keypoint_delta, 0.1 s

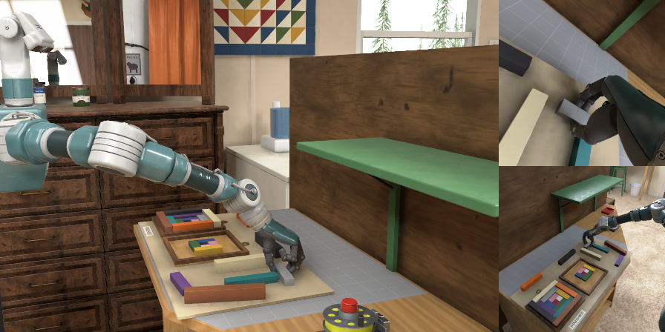R 77 487 1198, 0 100 0, 98 0 20, 26, tips 15 26 124, 24 66 125, 6 67 125, -10 40 66, -21 39 60. Base. Camera 517, 0 19 98, 100 1 0

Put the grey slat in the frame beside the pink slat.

R500500500505499501495499499t500501500i500499500m500498500r500500500l500500500
